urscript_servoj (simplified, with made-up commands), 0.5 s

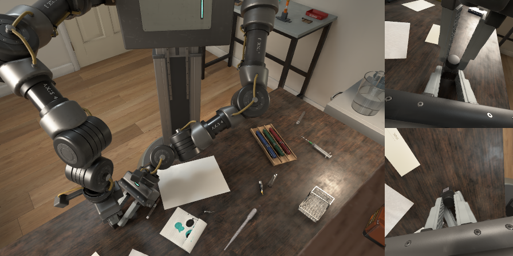R joints 92 16 -127 75 -55 11 32, 593 -210 50, 0 0 -100, -87 -49 0, 21. L joints 46 -4 -90 64 6 -29 -123, 583 -200 15, 62 -63 -47, -71 -71 0, 28. Torso joints 733. Base. Camera 932 -19 707, -70 6 -71, 8 100 0
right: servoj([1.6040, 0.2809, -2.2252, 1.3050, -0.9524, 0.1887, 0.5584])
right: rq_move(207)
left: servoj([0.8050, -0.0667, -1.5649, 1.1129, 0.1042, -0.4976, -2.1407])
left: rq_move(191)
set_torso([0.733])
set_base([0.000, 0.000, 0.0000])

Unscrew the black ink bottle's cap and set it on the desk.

right: servoj([1.6291, 0.2775, -2.2436, 1.3206, -0.9443, 0.2077, -0.5209])
right: rq_move(255)
left: servoj([0.8152, -0.0583, -1.5558, 1.1443, 0.0880, -0.5192, -2.1360])
left: rq_move(255)
set_torso([0.724])
set_base([0.000, 0.000, 0.0001])
